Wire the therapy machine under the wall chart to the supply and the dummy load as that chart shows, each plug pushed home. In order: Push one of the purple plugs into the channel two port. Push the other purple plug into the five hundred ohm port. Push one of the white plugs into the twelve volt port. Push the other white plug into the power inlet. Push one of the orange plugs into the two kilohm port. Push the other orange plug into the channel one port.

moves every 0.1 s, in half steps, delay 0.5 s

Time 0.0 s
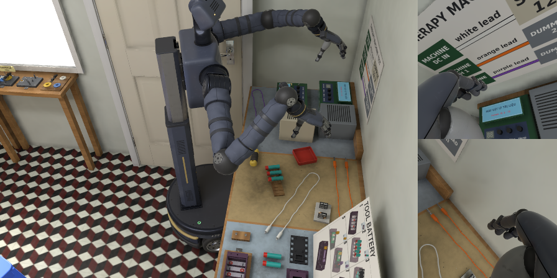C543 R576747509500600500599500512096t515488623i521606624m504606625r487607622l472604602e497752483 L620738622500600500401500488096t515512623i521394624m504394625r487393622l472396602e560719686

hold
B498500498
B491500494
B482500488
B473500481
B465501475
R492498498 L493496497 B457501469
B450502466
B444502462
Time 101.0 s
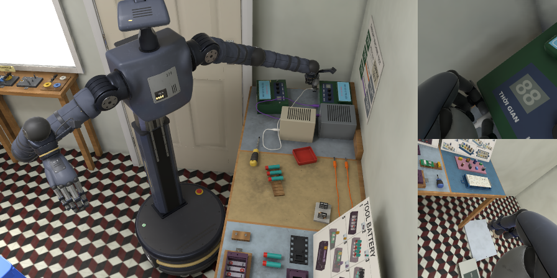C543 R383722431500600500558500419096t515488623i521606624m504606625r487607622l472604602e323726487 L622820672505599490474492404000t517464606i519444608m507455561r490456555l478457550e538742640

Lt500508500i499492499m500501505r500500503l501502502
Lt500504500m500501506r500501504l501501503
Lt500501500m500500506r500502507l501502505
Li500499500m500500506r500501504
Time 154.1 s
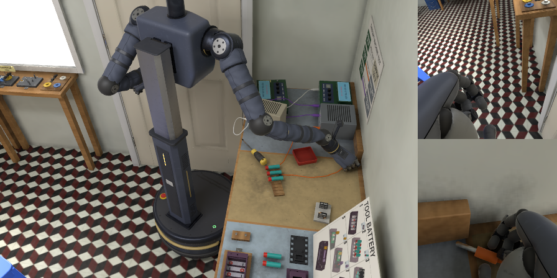C543 R634829544526590534572505431011t517528606i518565607m507544574r490541566l479539560e533749528 L385807681492591541598500518011t517472606i518434608m507457574r490460566l479461560e370743603

Rt500502500i500498501
Rt500500499i500499499
R500504500t501503498i501496498m500500497r500500498l500500498
Rt501506496i501494496r500500497
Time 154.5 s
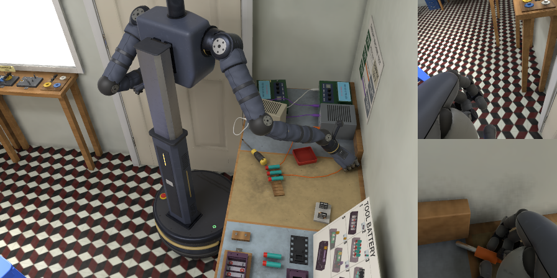C543 R634829544526590534572505431005t517532606i518562607m507544574r490541566l479539560e533749528 L385807681492591541598500518011t517472606i518434608m507457574r490460566l479461560e370743603

Rt501506497m500500497r500500497l501500497
R500498500t501507498i501493498m500500497r500500497
R500484500t501505499i501495499m500500497r500500497l501501497
R500470500t500503499i500497499m500500497r500500497
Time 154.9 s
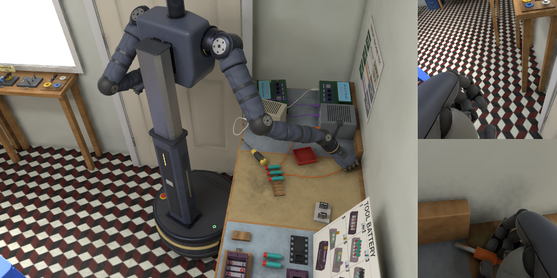C543 R634829544526590534572505431003t517533606i518559608m507544574r490541566l479539560e533749528 L385807681492591541598500518011t517472606i518434608m507457574r490460566l479461560e370743603

R500462500t500502499i500498499m500500497r500500497l500500498e499476477
R500464500m500500497r500501498l500500498
R503478501m500501498l500501499
Rl500501499
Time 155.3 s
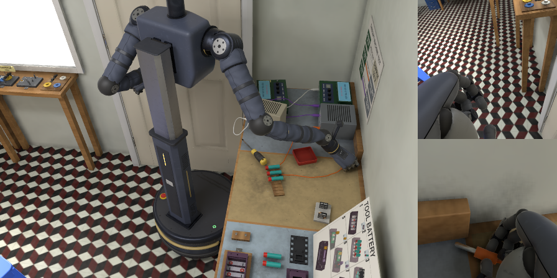C543 R634829543526590534572505431002t518534605i518558607m507544570r490540562l479539557e533749528 L385807681492591541598500518011t517472606i518434608m507457574r490460566l479461560e370743603

R500500500
hold
R496496501502500499500t500503498i501496498r499501500
R488478503503502498500t500505498i501494497m500500499r499501499l500501499
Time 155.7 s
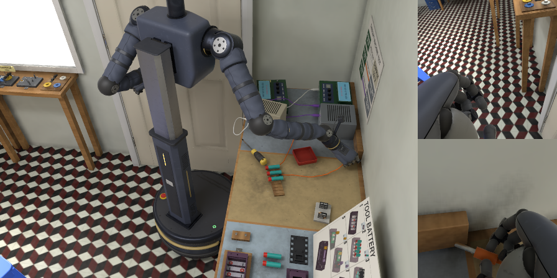C543 R634822543526590534572505431002t518534606i518559608m507544566r490541559l479540554e532745524 L385807681492591541598500518011t517472606i518434608m507457574r490460566l479461560e370743603

R477458505506506494500t500506498r500501498
R463432513508510490500i501493497m500500498r500501498l500501499
R451414520510512486500t501508496i501492496
R446406531511516483500t502510495i502490495e422508487
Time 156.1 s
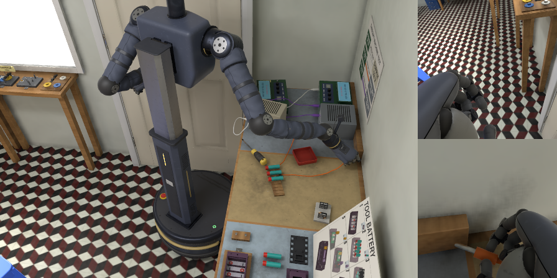C543 R634821543526590534572505431003t518534606i518559608m507545565r490541558l479541553e532744524 L385807681492591541598500518011t517472606i518434608m507457574r490460566l479461560e370743603

R443410545511520483500t502511494i502489494
R439422564507528481500t502513494i503488493
R440436580504536481500t502514493i503487492e441574570
R444452597504538481500l500500499e461580593
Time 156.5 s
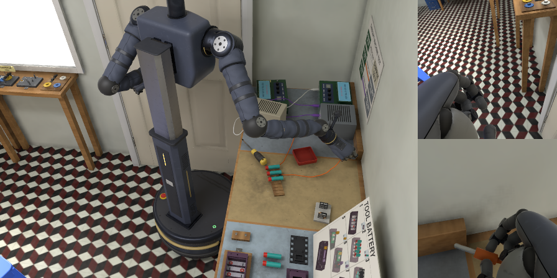C543 R629812545531588536569505428002t517534606i518558607m507545564r490542557l478542552e524744520 L385807681492591541598500518011t517472606i518434608m507457574r490460566l479461560e370743603

R449468608502538482500i503486492e479580610
R455484616501536487500e501574617
R462494621504534495500e533556605
R468506622503532501500e547544608
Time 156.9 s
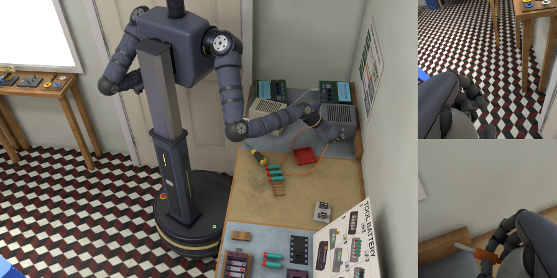C543 R617793554548580535558502418001t518535606i518557607m507545563r490543556l478542551e507750522 L385807681492591541598500518011t517472606i518434608m507457574r490460566l479461560e370743603

R474516620502530506500e542538626
R481526623503530508500e537530639
R488532623503528508500t501512494i502488493e534516638
R496536620505522511500t501508497i502493496m500501499r500501499e530504629
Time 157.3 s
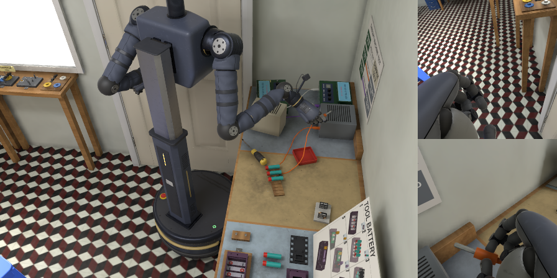C543 R606784576566573520532497405001t518535606i518557607m507545563r490543556l478542551e502766544 L385807681492591541598500518011t517472606i518434608m507457574r490460566l479461560e370743603

R503540613510516515500t501506497i498494496e528492618
R509548609514512517500e528484608
R516554604515512519500t502508496i499492496e533476601
R518558600516512521500t502510495i502491495e546468587
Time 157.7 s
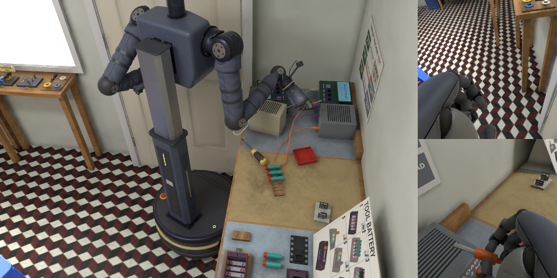C543 R600788601567574506508500400001t518535606i518557608m507545563r490543556l478542551e510775570 L385807681492591541598500518011t517472606i518434608m507456574r490460566l479461560e370743603

R520562595516510521500t502512494i502490494e554462575
R522568584514508517500t502513493i502488493e550460565
R517566570510506512500t502514493i502487492e544460560
R513552549507504507500t503515492i502486491
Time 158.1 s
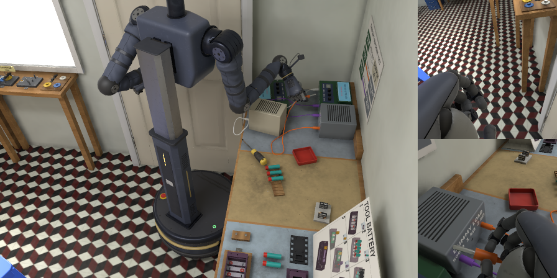C543 R600797626560580501494506400002t517534606i519557607m507546562r490544555l478542550e517774597 L385807681492591541598500518011t517472606i518434608m507457574r490460566l479461560e370743603

R508536531506502506500
R503518512t503516491i501485491
hold
R499502498t501511495i502489495
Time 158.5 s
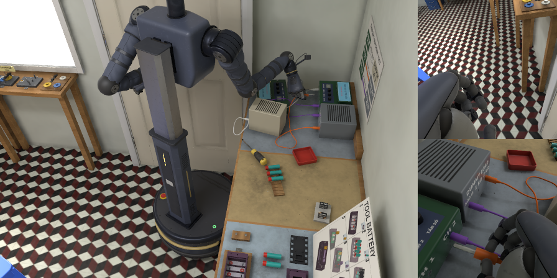C543 R604811647548587505484515402002t517535606i519557608m507546562r490544555l478542550e527765615 L385807681492591541598500518011t517472606i518434608m507457574r490460566l479461560e370743603

Rt501507497i502493497
R500500500
R504500499i501493496
R513500498501504504500
